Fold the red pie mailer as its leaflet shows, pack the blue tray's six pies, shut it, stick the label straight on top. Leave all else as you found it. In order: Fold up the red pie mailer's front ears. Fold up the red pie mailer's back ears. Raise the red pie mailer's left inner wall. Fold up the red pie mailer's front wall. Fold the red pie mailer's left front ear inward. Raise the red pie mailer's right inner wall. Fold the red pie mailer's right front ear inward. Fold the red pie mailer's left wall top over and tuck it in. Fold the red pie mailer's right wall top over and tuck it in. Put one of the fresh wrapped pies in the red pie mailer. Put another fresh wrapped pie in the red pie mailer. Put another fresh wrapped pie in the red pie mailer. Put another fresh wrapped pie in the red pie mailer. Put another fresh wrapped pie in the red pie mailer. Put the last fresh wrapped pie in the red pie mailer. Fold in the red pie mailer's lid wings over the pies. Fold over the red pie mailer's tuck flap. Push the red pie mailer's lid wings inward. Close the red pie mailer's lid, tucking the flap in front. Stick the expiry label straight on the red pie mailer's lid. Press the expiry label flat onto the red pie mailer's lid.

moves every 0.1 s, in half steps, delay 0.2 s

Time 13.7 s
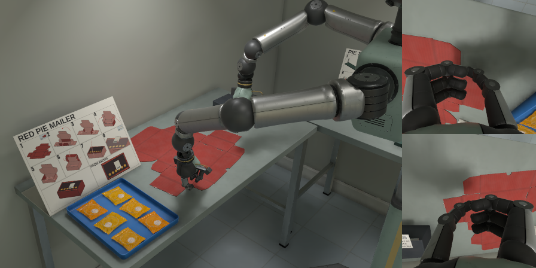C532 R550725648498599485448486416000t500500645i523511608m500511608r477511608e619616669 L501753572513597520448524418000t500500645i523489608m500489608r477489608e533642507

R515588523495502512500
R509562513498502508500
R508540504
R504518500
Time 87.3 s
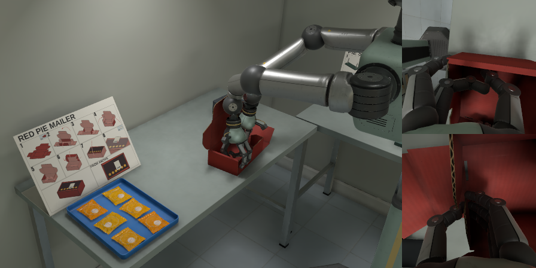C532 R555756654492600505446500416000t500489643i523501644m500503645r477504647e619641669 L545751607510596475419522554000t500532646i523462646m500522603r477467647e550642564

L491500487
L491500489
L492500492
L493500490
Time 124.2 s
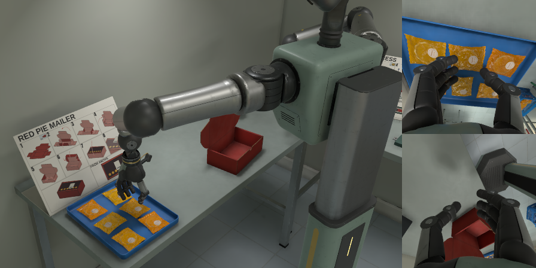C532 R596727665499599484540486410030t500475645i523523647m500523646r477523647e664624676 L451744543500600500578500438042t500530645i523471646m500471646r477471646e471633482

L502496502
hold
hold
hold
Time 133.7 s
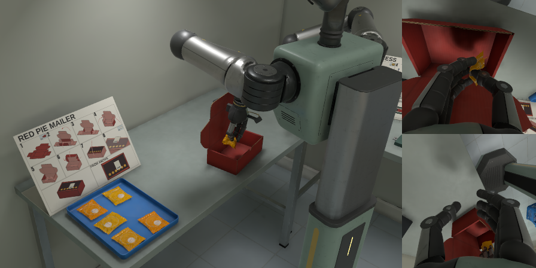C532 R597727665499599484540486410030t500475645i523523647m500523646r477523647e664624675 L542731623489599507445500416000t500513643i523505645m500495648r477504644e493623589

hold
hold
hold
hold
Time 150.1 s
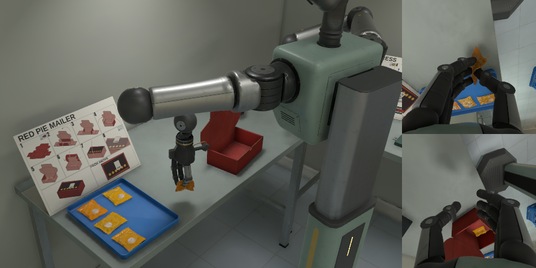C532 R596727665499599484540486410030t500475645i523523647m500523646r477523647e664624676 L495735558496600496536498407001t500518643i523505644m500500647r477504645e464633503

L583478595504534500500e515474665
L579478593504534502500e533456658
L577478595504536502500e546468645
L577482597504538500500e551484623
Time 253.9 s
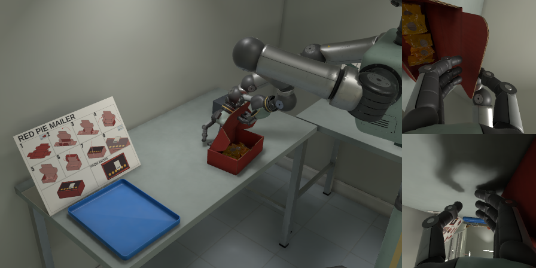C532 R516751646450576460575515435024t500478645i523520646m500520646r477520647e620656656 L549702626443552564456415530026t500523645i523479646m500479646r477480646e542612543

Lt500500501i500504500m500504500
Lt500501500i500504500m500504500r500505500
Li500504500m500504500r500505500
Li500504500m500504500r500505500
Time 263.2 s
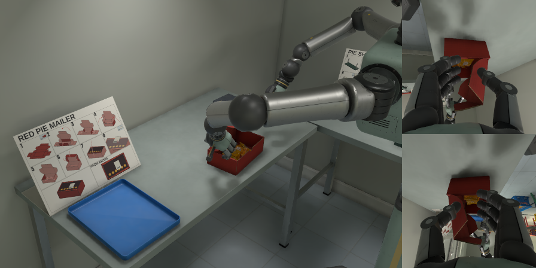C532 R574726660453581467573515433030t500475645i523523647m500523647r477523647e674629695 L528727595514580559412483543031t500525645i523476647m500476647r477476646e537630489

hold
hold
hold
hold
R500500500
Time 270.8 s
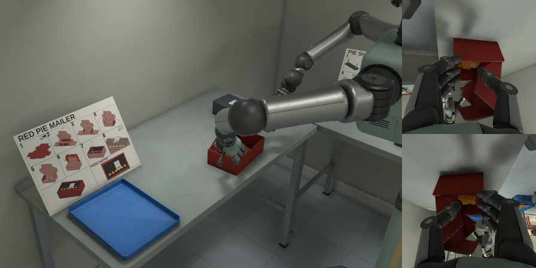C532 R574732650449580467571517432030t500475645i523523647m500523647r477523647e672633694 L537733596513580559411483543031t500525645i523476647m500476647r477476646e537634489

hold
hold
hold
hold
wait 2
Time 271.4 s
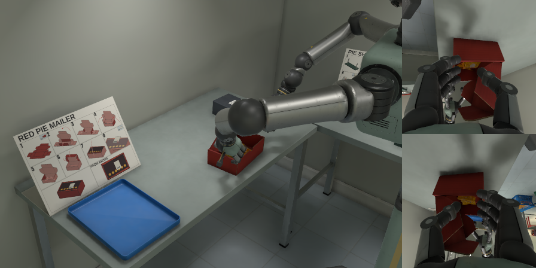C532 R574732650449580467571517432030t500475645i523523647m500523647r477523647e672633694 L537733596513580559411483543031t500525645i523476647m500476647r477476646e537634489

hold
hold
hold
hold
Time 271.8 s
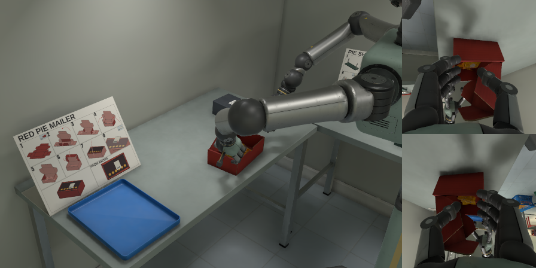C532 R574732650449580467571517432030t500475645i523523647m500523647r477523647e672633694 L537733596513580559411483543031t500525645i523476647m500476647r477476646e537634489

hold
hold
hold
hold
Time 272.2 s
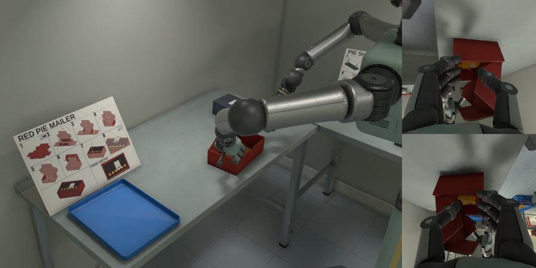C532 R574732650449580467571517432030t500475645i523523647m500523647r477523647e672633694 L537733596513580559411483543031t500525645i523476647m500476647r477476646e537634489

hold
hold
hold
hold
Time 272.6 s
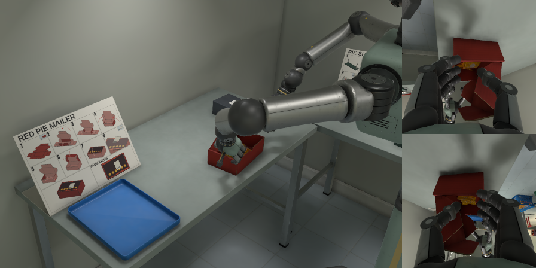C532 R574732650449580467571517432030t500475645i523523647m500523647r477523647e672633694 L537733596513580559411483543031t500525645i523476647m500476647r477476646e537634489

hold
hold
hold
hold
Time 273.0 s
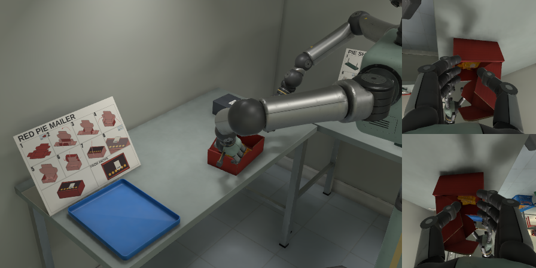C532 R574732650449580467571517432030t500475645i523523647m500523647r477523647e672633694 L537733596513580559411483543031t500525645i523476647m500476647r477476646e537634489

hold
hold
hold
hold
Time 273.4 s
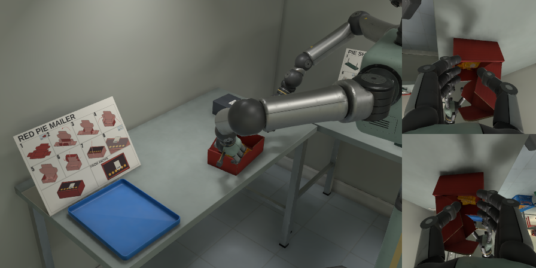C532 R574732650449580467571517432030t500475645i523523647m500523647r477523647e672633694 L537733596513580559411483543031t500525645i523476647m500476647r477476646e537634489

hold
hold
hold
hold
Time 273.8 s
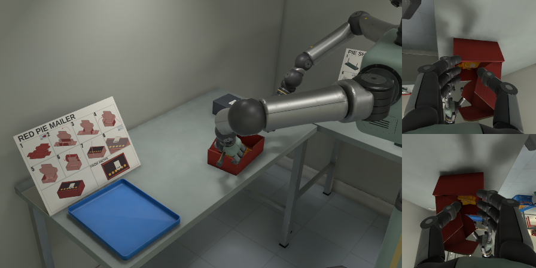C532 R574732650449580467571517432030t500475645i523523647m500523647r477523647e672633694 L537733596513580559411483543031t500525645i523476647m500476647r477476646e537634489

hold
hold
hold
hold
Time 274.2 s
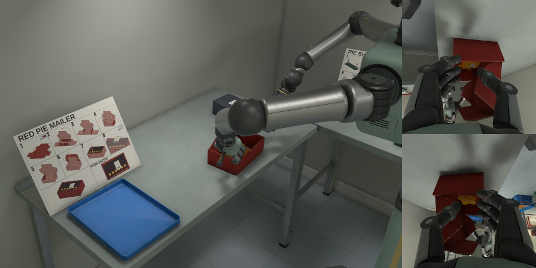C532 R574732650449580467571517432030t500475645i523523647m500523647r477523647e672633694 L537733596513580559411483543031t500525645i523476647m500476647r477476646e537634489

hold
hold
hold
hold
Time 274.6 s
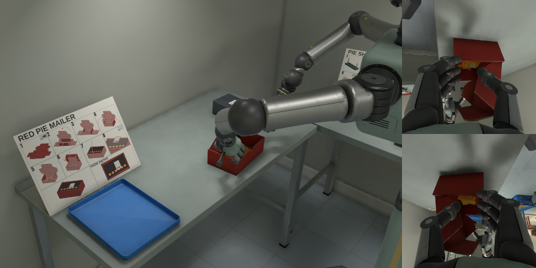C532 R574732650449580467571517432030t500475645i523523647m500523647r477523647e672633694 L537733596513580559411483543031t500525645i523476647m500476647r477476646e537634489

hold
hold
hold
hold
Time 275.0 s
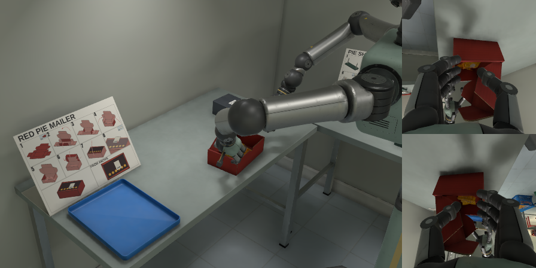C532 R574732650449580467571517432030t500475645i523523647m500523647r477523647e672633694 L537733596513580559411483543031t500525645i523476647m500476647r477476646e537634489

hold
hold
hold
hold
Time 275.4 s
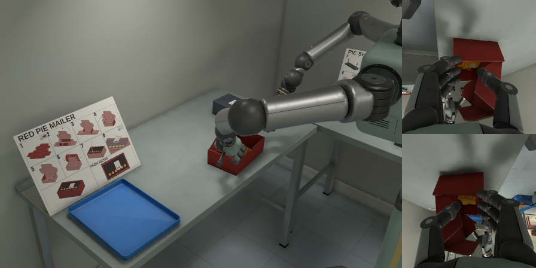C532 R574732650449580467571517432030t500475645i523523647m500523647r477523647e672633694 L537733596513580559411483543031t500525645i523476647m500476647r477476646e537634489

hold
hold
hold
hold
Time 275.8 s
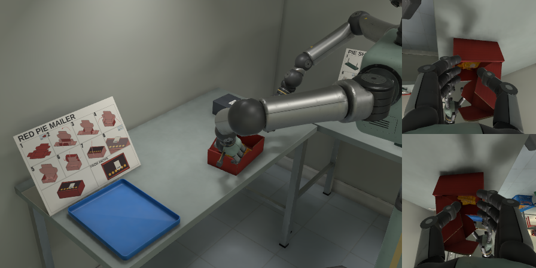C532 R574732650449580467571517432030t500475645i523523647m500523647r477523647e672633694 L537733596513580559411483543031t500525645i523476647m500476647r477476646e537634489

hold
hold
hold
hold
hold
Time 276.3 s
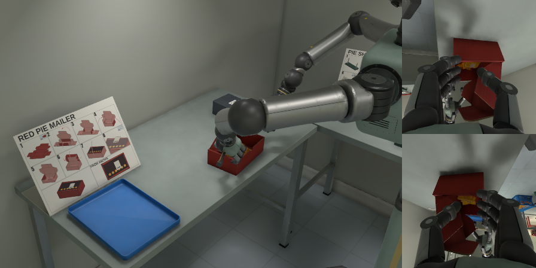C532 R574732650449580467571517432030t500475645i523523647m500523647r477523647e672633694 L537733596513580559411483543031t500525645i523476647m500476647r477476646e537634489

hold
hold
hold
hold
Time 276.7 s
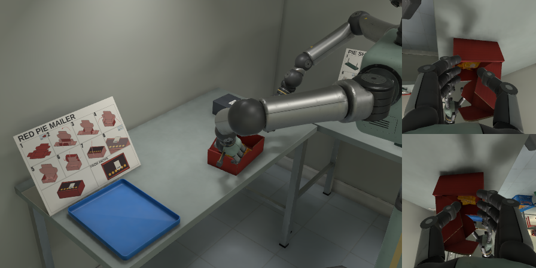C532 R574732650449580467571517432030t500475645i523523647m500523647r477523647e672633694 L537733596513580559411483543031t500525645i523476647m500476647r477476646e537634489

R503502518500502498500t500501500i500498500m500499500r500498500 L502482492500502502500
R500508540500504496500i500499500r500499500 L505460486498506502500
R488522561500506494500t500507498i500496499m500496499r500496499 L515434479496512502500
R474534577500506494500t500501500i500498500m500498500r500498500 L525414479492518502500e505446488
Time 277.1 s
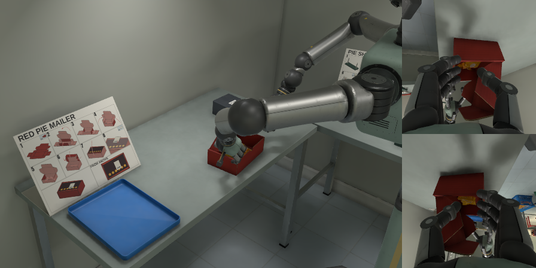C532 R574733652450580467571517432030t500475645i523523647m500523647r477523647e672633694 L537732596513580559412483543031t500525645i523476647m500476647r477476646e537633488

R447522581502506498500t500503499i500498499 L516404501476518499500e492422538
R426502574504508506500t500509498i500494499m500495499r500495499 L502400528458516496500
R407478557501506512500t500501500i500499500m500499500r500499500 L492408564450512493500
R400466534499502514500t500507498i500496499m500496499r500496499 L495424590450508493500
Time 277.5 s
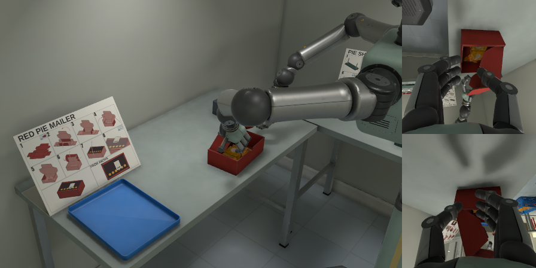C532 R567738667451582470569515429025t500478644i523520646m500521646r477521647e666635693 L541716592519584550417486554031t500525645i523476647m500476647r477476646e537622487

R395468508495498510500t500496502i500503501m500501501r500502501 L510454609458508500500
R395484484492494504500 L523478616467508510500
R402512460492490494500i500503501 L532496604473500522500
R405532440495486490500m500501500r500501500 L539500592476496531500e579482661
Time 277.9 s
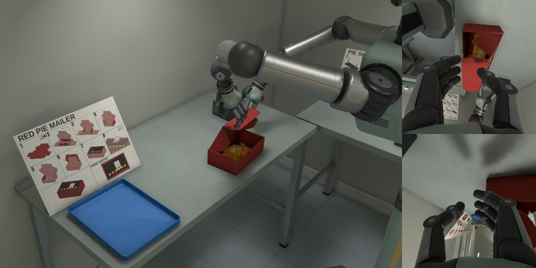C532 R545732675444577469566519427017t500483643i523517646m500518646r477518646e653638688 L540701609524595517421509561031t500525645i523476647m500476647r477476646e538606525

R417544437498490496500t500499500 L531508560484494527500
R423552438502494504500 L522512535491494520500
R442554435504496506500 L509510513497496512500
R462550432 L504504500500500504500
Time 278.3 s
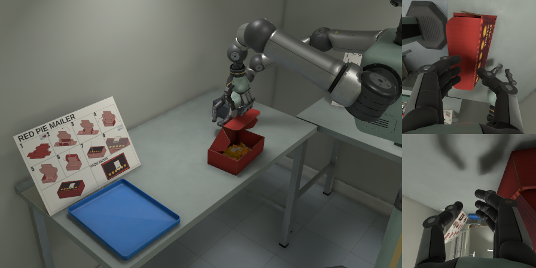C532 R525739664451578460573512433023t500479645i523520647m500519647r477520647e629646671 L546702629507600500419505559031t500525645i523476647m500476647r477476646e551603556

R477538443
R489524453
R497510476
hold
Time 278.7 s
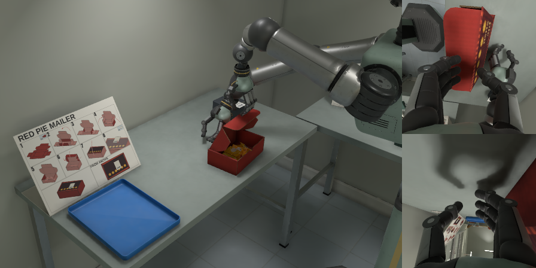C532 R515749652450577460574514434023t500479645i523520647m500520647r477520647e618658653 L547703631502600499418502557031t500525645i523476647m500476647r477476646e554603560

R506498500500500502500
hold
hold
R504496496
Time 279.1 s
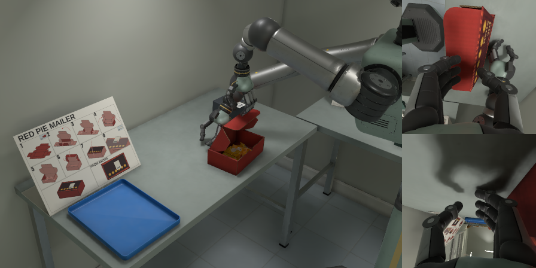C532 R514751648449577460574515434023t500479645i523520647m500520647r477520647e618659651 L548703631502600499418502557031t500525645i523476647m500476647r477476646e554603560

hold
R506494496
R506494494 L500498496
R506494496
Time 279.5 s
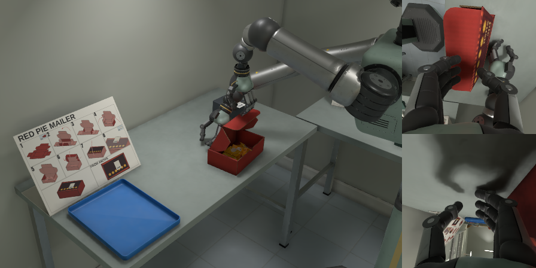C532 R514752648449576460574515434023t500479645i523520647m500520647r477520647e618659652 L547703631502600499418502557031t500525645i523476647m500476647r477476646e554603560

hold
hold
hold
hold
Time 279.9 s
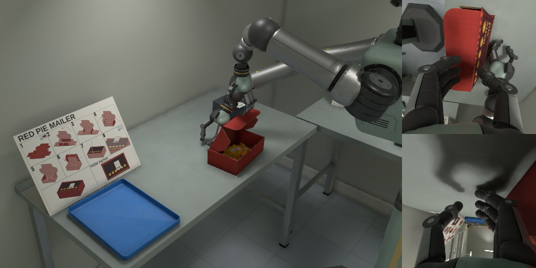C532 R514751648449576460574515434023t500479645i523520647m500520647r477520647e618659653 L547703630502600499418502557031t500525645i523476647m500476647r477476646e554603560

hold
hold
hold
hold
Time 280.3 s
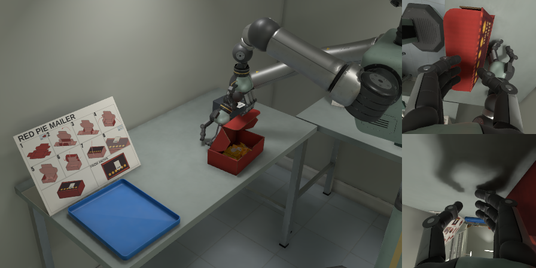C532 R514751648449576460574515434023t500479645i523520647m500520647r477520647e618659653 L547703630502600499418502557031t500525645i523476647m500476647r477476646e554603560

hold
hold
hold
hold
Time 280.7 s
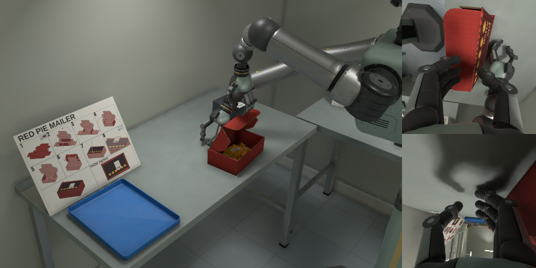C532 R514751648449576460574515434023t500479645i523520647m500520647r477520647e618659653 L547703630502600499418502557031t500525645i523476647m500476647r477476646e554603560

hold
hold
hold
hold
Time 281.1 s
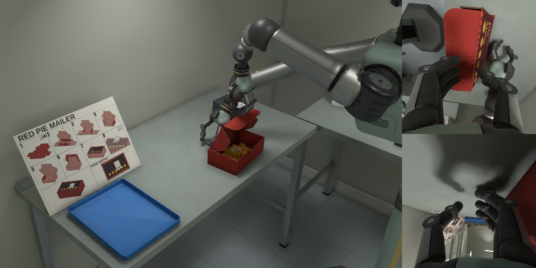C532 R514751648449576460574515434023t500479645i523520647m500520647r477520647e618659653 L547703630502600499418502557031t500525645i523476647m500476647r477476646e554603560

hold
hold
hold
hold
hold
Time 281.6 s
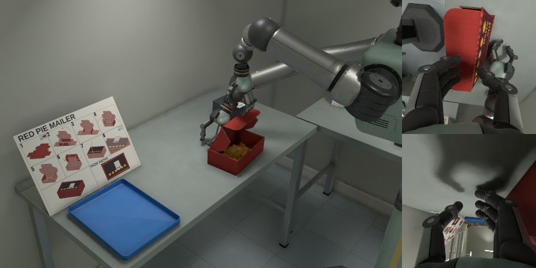C532 R514751648449576460574515434023t500479645i523520647m500520647r477520647e618659653 L547703630502600499418502557031t500525645i523476647m500476647r477476646e554603560

hold
hold
hold
hold
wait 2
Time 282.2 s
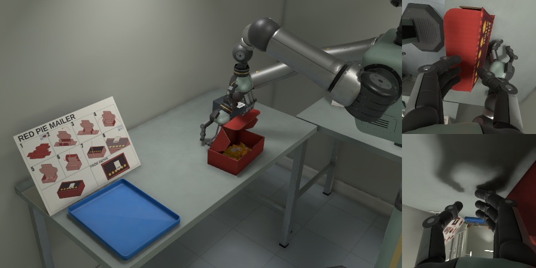C532 R514751648449576460574515434023t500479645i523520647m500520647r477520647e618659653 L547703630502600499418502557031t500525645i523476647m500476647r477476646e554603560

hold
hold
hold
hold
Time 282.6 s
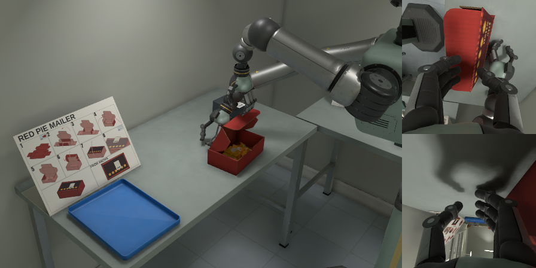C532 R514751648449576460574515434023t500479645i523520647m500520647r477520647e618659653 L547703630502600499418502557031t500525645i523476647m500476647r477476646e554603560

hold
hold
hold
R510498493 L500512498
R517498489 L500526500
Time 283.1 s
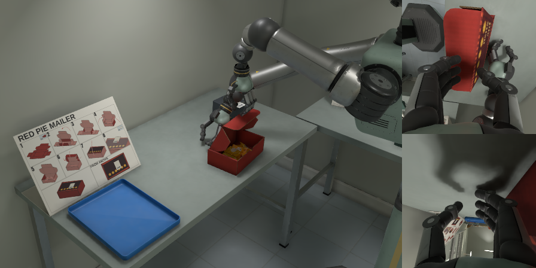C532 R514751648449576460574515434023t500479645i523520647m500520647r477520647e618659653 L547703630502600499418502557031t500525645i523476647m500476647r477476646e554603560

R517496491 L502530498
R512496495 L508526496502500502500
R508496496 L513530489506500508500
L517536485509500515500
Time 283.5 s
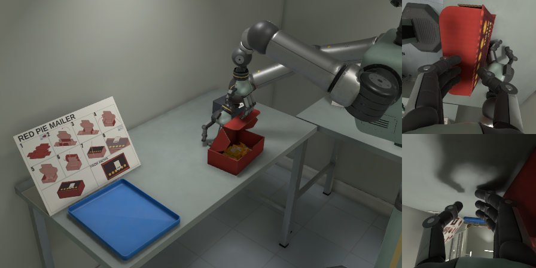C532 R516751646449576460574515434023t500479645i523520647m500520647r477520647e620657657 L547708630502600499418503557031t500525645i523476647m500476647r477476646e553606561

R502496496 L517540485511500517500
L517546487513500519500
L517548487517500523500
L515546487518500529500
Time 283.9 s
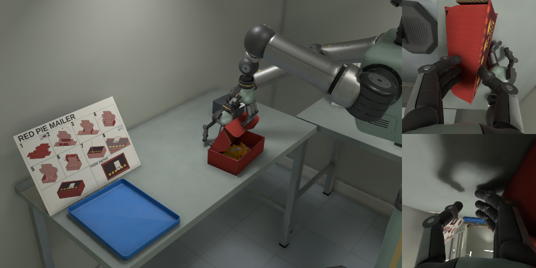C532 R516751646449576460574515434023t500479645i523520647m500520647r477520647e621657658 L549715629493600505418491557032t500526645i523477647m500476647r477476646e550608558

L519540485520500529500
L521532485520500529500
L515518489513500519500
Lm500501500
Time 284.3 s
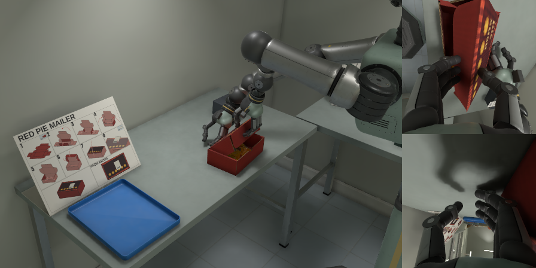C532 R516751646449576460574515434023t500479645i523520647m500520647r477520647e621657658 L553724626474595518422469555032t500526645i523476647m500476647r477476646e548612556

L500502500t500498500
hold
hold
Lr500501500
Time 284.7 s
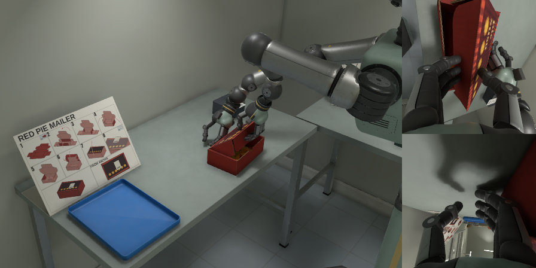C532 R516751646449576460574515434023t500479645i523520647m500520647r477520647e621657658 L554726625467591523425459553033t500526645i523476647m500476647r477476646e549614557

Lm500502499
R502500500 Lt500498499r500502500
hold
Li500501499
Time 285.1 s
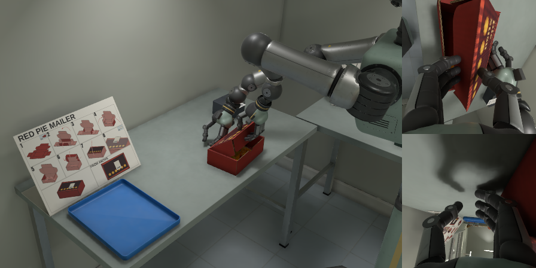C532 R516751646449576460574515434023t500479645i523520647m500520647r477520647e621657657 L554726625467591523425459553032t500526645i523476647m500476647r477476646e549614557

hold
hold
Li500501500m500502500
hold
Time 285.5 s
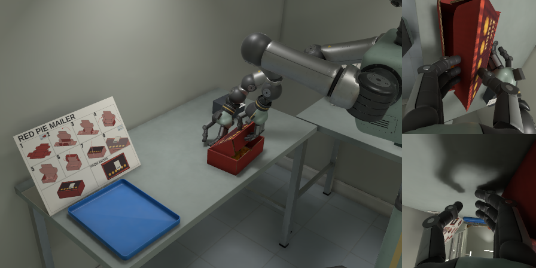C532 R516751646449576460574515434023t500479645i523520647m500520647r477520647e620657657 L554726626467591523425460553032t500526645i523476646m500476646r477476647e549614557

Lt500497500
hold
hold
hold
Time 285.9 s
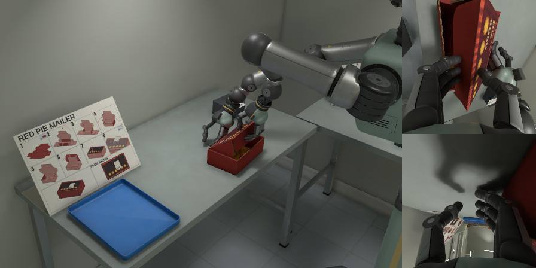C532 R516751646449576460574515434023t500479645i523520647m500520647r477520647e620657657 L554726626467591523425460553032t500526645i523476646m500476646r477476647e549614557

Lr500502500
Lm500502500
hold
hold
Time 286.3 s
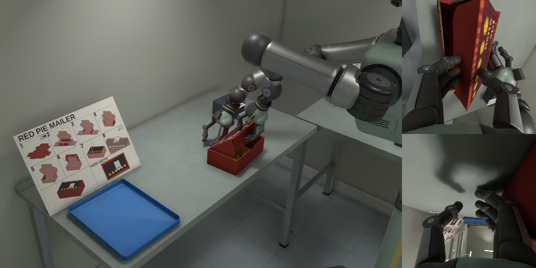C532 R516751646449576460574515434023t500479645i523520647m500520647r477520647e620657657 L554726626467591523425460553031t500525645i523476646m500476647r477476647e549614557

hold
hold
Li500502500
hold
